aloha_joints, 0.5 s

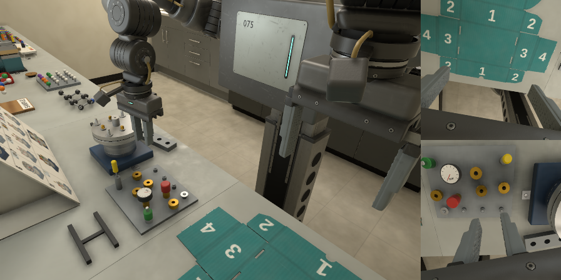R joints 113 14 -112 117 -66 13 -3, 446 -106 155, 0 0 -100, 24 -97 0, 28. L joints -26 139 40 121 -67 37 157, 424 345 323, 0 0 -100, 0 -100 0, 110. Torso joints 752. Base. Camera 697 438 517, -56 -63 -53, -76 65 3
[-0.456, 2.430, 0.703, 2.105, -1.172, 0.653, 2.737, 1.00, 1.972, 0.253, -1.948, 2.038, -1.157, 0.230, -0.051, 0.25, 0.752, 0.000, 0.000, 0.000]

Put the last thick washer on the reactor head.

[-0.457, 2.432, 0.705, 2.105, -1.171, 0.653, 2.740, 1.00, 1.906, -0.028, -1.893, 1.941, -1.137, 0.195, 0.187, 0.25, 0.752, 0.000, 0.000, 0.000]
